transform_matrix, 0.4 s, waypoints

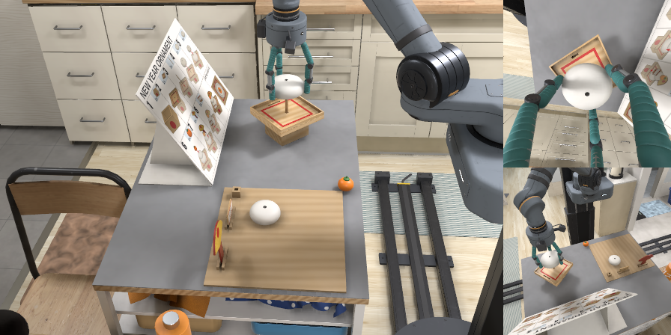R 514 -330 148, 1 0 -100, 61 79 1, 94. Camera 437 951 892, 11 -78 -62, -99 -10 -5
matrix: -0.790 0.614 0.006 0.514 0.614 0.790 0.002 -0.330 -0.003 0.006 -1.000 0.148; gripper: 0.094

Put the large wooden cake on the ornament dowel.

matrix: -0.787 0.617 0.007 0.514 0.617 0.787 -0.002 -0.331 -0.007 0.003 -1.000 0.117; gripper: 0.085
